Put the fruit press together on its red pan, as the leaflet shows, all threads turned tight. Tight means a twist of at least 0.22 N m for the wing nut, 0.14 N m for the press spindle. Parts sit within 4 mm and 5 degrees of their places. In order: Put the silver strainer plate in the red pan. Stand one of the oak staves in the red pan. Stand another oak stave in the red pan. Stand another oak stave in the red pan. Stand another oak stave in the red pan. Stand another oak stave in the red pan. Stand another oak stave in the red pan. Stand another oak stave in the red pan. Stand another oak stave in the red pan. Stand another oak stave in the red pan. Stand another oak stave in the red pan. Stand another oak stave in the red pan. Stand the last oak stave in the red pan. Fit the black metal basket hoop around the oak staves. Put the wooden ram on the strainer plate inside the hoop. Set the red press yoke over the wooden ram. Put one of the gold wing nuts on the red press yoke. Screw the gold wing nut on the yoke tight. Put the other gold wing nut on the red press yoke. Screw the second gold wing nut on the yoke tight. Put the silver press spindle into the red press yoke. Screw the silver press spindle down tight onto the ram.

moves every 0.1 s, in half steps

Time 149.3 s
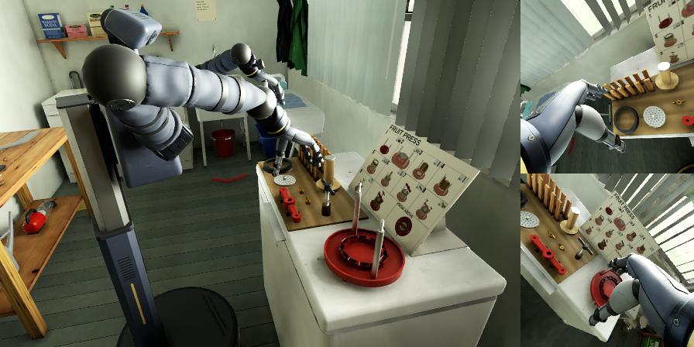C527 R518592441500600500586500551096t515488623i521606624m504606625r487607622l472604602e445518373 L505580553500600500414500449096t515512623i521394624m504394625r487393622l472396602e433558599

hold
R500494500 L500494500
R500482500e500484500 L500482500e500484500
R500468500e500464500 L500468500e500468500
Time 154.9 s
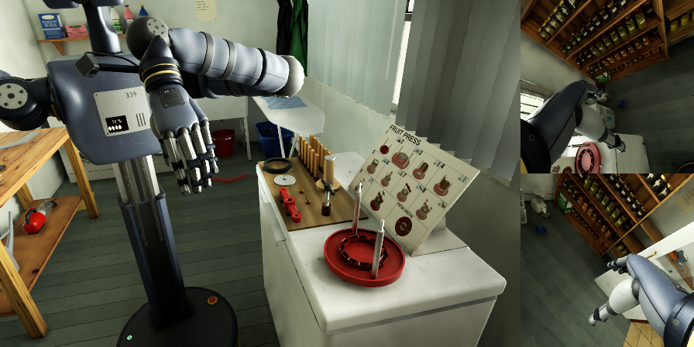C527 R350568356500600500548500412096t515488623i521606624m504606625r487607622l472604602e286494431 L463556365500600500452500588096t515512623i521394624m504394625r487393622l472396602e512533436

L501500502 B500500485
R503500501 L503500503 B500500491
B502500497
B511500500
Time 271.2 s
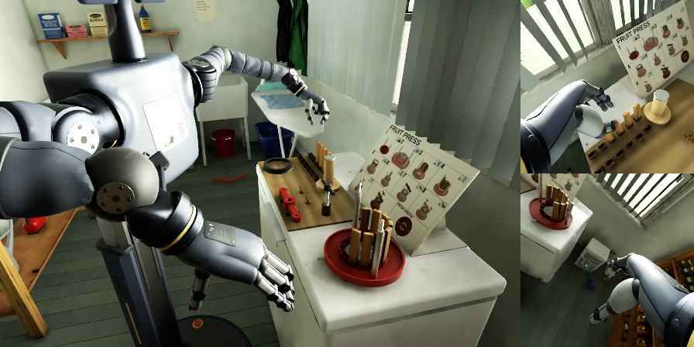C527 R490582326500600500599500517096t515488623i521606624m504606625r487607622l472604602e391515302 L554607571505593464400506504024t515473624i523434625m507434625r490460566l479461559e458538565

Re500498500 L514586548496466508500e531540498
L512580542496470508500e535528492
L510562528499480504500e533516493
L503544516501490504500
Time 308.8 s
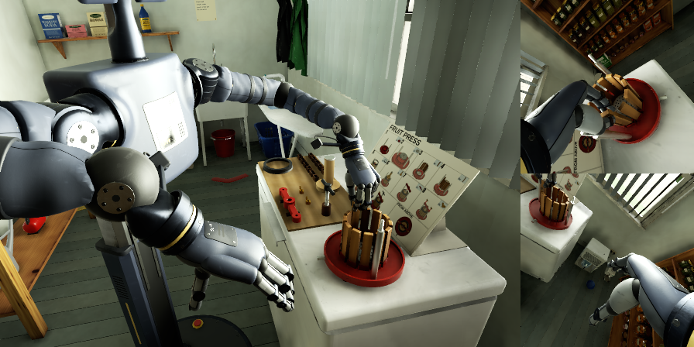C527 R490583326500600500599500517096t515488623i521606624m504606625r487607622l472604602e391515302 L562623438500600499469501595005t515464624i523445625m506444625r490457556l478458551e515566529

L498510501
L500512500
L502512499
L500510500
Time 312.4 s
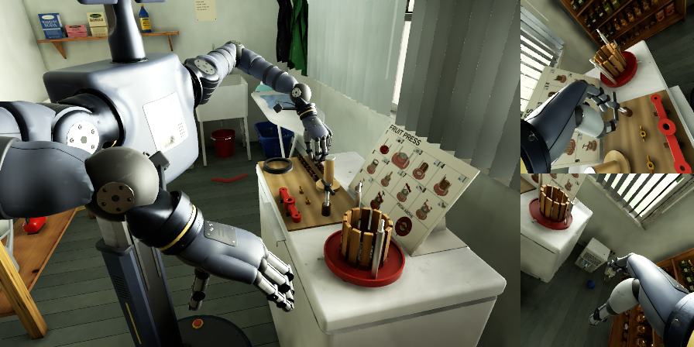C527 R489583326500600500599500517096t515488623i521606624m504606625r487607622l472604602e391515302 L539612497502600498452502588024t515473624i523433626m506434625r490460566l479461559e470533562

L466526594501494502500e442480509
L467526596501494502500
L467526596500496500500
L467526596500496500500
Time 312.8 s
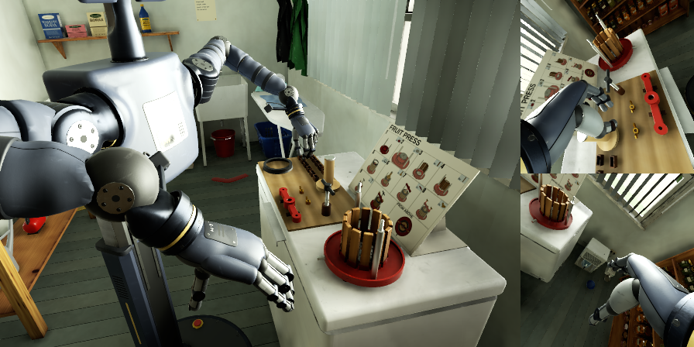C527 R489583326500600500599500517096t515488623i521606624m504606625r487607622l472604602e391515302 L531618518501600498448502586024t515473624i523433626m506434625r490460566l479461559e458529564

L468524593500496500500
L468526593500494500500
L466528594500494500500
L466530594500494500500
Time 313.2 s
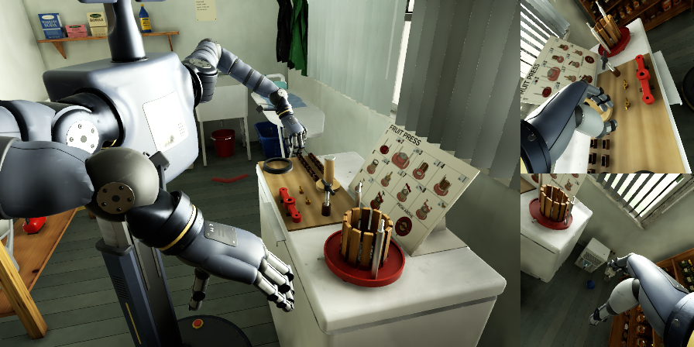C527 R489583326500600500599500517096t515488623i521606624m504606625r487607622l472604602e391515302 L524624539502600497445503583024t515473624i523433626m506434625r490460566l479461559e448531564

L468532593500494500500
L470536593502494499500e479532501
L470540591503494501500e482546502
Re503496501 L470548586501492502500e485558499
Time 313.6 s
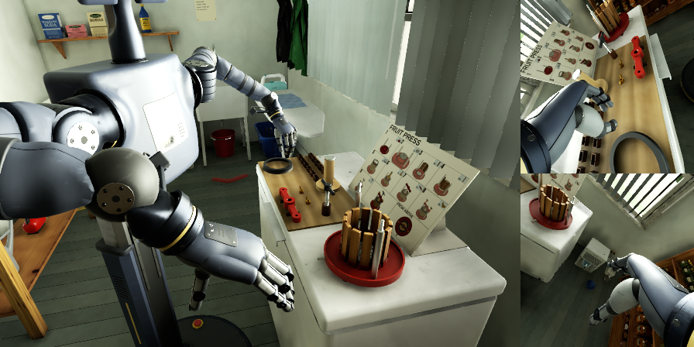C527 R490583326500600500599500517096t515488623i521606624m504606625r487607622l472604602e391515302 L517632560502600498441503580024t515473624i523433626m506434625r490460566l479461559e443539565

L473556581500490500500e489570498
L476560572500490500500e489580493
L479558562500492500500e492582488
L486548541502494499500e499568490
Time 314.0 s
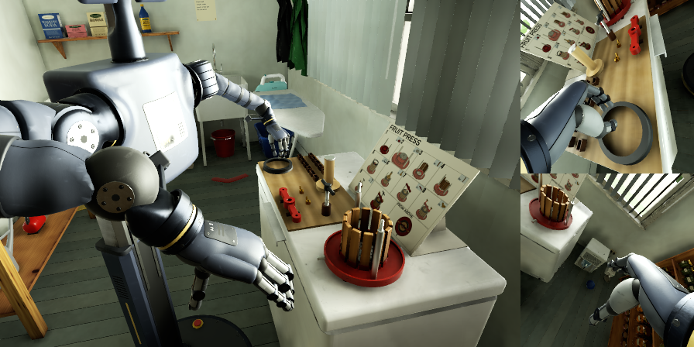C527 R489582326500600500599500517096t515488623i521606624m504606625r487607622l472604602e391515302 L511645576502600497435504576024t515473624i523433626m506434625r490460566l479461559e441556563

L494536519e501548491
L499518504e502524495
hold
L500500500
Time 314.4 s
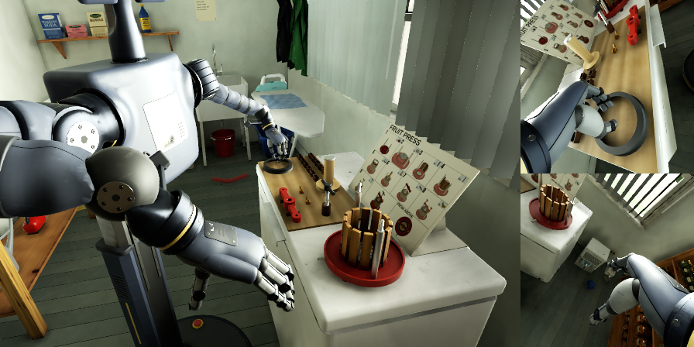C527 R490582326500600500599500517096t515488623i521606624m504606625r487607622l472604602e391515302 L510650578502600497434503575024t515473624i523433626m506434625r490460566l479461559e441563562

hold
hold
Lt500507501i501490500m500495500r500500501
Lt498528501i501468498m500484501r500501512l500501505
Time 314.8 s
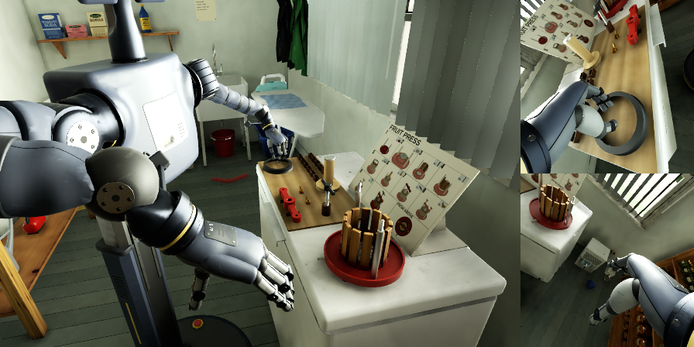C527 R489583326500600500599500517096t515488623i521606624m504606625r487607622l472604602e391515302 L510650578502600498434503575024t515473624i523433626m506434625r490460566l479461559e441563562

Lt498547494i499450489m500459495r497477541l499493530
Lt500549486i498449482m498446486r495435546l494459545
Lt499536483i497468484r495417526l488422525
Lt501520486i498485490r500437501l490422494
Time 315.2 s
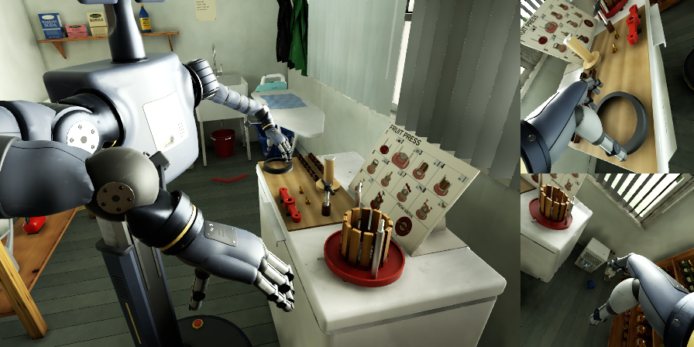C527 R489583326500600500599500517096t515488623i521606624m504606625r487607622l472604602e391515302 L510650578502600498434503575096t514527615i522375611m505380615r485404616l473423606e441563562

Lt501509492m499489493l494453479
Lt502504496r502486493l502485487
L498502501t501498502i500504504m500504504r501498502l504501501
L498520501498498501500t500495504i500505504m500505504r500501503l503502503e502524493
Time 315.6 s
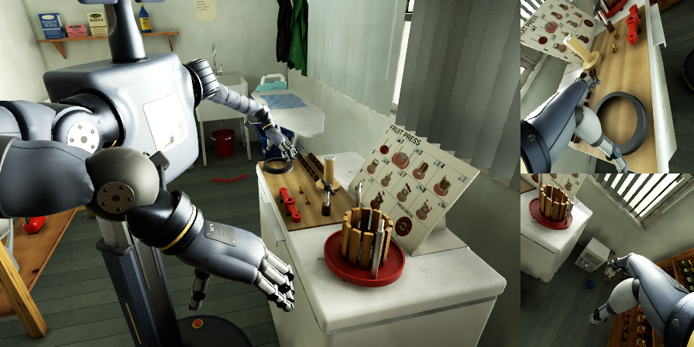C527 R490583326500600500599500517096t515488623i521606624m504606625r487607622l472604602e391515302 L510650578502600498434503575096t515535607i521371608m504371610r487372607l470378587e441563562

L496538501t500495505i500506505m500506505r500505504l501502503e507542489
L499540503t500495504i500506504m500506504r500506504l501503503e507548485
L501534502i500505504m500505504r500506504l501505505e506542485
L499522498t500497502i500504504m500505504e503526490
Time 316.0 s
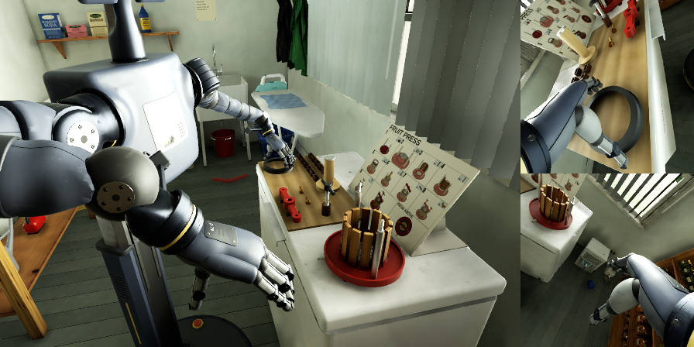C527 R490583326500600500599500517096t515488623i521606624m504606625r487607622l472604602e391515302 L510658579502600497433504575096t515529613i521379614m504380617r487380613l471382591e443572559

Lt500498501i500504503m500501500r500504503l500504504
Lt500502498i500506504m500500499r500504503l500505504
Lt500501500i500502501m500502501r500505504l500506505
Lt500488506i500507503m500506503r500502501
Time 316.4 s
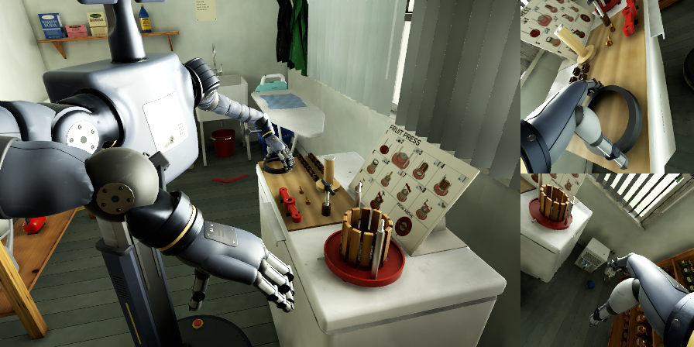C527 R489583326500600500599500517096t515488623i521606624m504606625r487607622l472604602e391515302 L510659578502600497434504575096t515530612i521382617m504380617r487383616l472387596e443573558

Lt501475511i499514505m500510503r500505502
Lt501466512i499520506m500512503r501508503
Lt501469510r501507503
Lt500469509i499522507m501514504r501508503l500501501
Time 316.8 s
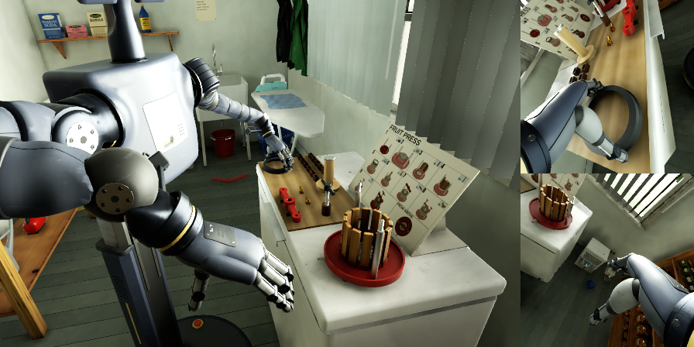C527 R489583325500600500599500517096t515488623i521606624m504606625r487607622l472604602e391515302 L510659579502600497434503575096t516525616i522383617m503382618r487384617l472390599e443573558

Lr501509503
L500498500
L501480497t499471508e487496500
L503460490500498500500e473490501
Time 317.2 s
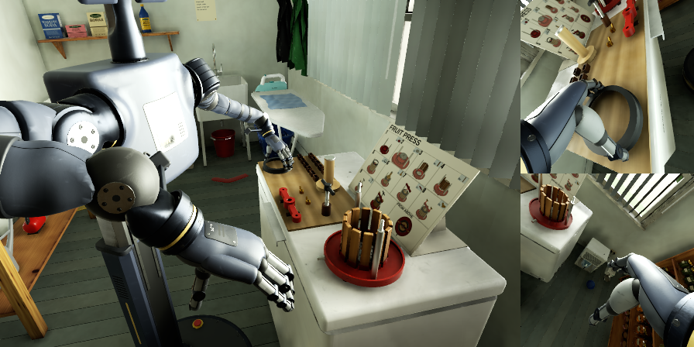C527 R490583326500600500599500517096t515488623i521606624m504606625r487607622l472604602e391515302 L510657578502600497434504575096t518524617i522384618m503382619r487385617l472391599e441573558

L509452459500494500500t496471508i498522507e456478500
L515452427500488500500
L520454409500486500500e455458505
L523458401500486500500t496472508r502509503e468454507
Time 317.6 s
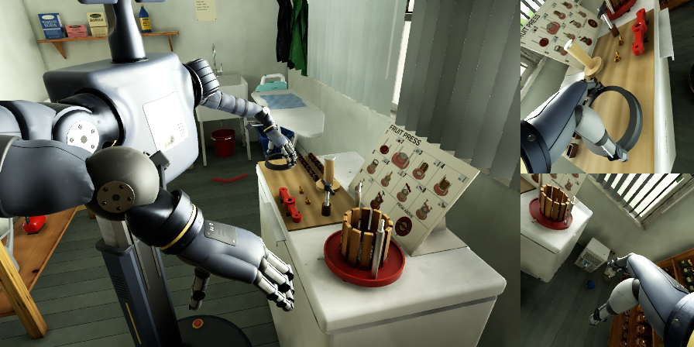C527 R489583326500600500599500517096t515488623i521606624m504606625r487607622l472604602e391515302 L513647565502600498428503569096t516524617i522384618m503382619r487385617l472391599e432566559

L525462399499486498500e479454507
L525462399497484499500e492454509
L523462399498484501500
L523462401500486500500t496472507i499522506r502509503
